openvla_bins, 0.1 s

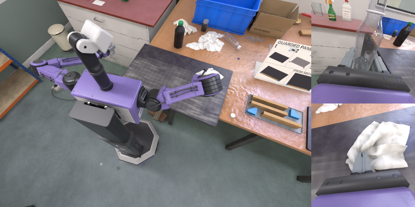R 366 -215 1173, 35 -31 88, 90 37 -23, 3. L -376 -491 1219, 56 -68 47, 83 49 -27, 50. Base. Camera 1823, -4 -44 -90

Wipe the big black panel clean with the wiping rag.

105 119 134 127 123 118 0 128 128 128 128 128 128 119 128 128 128
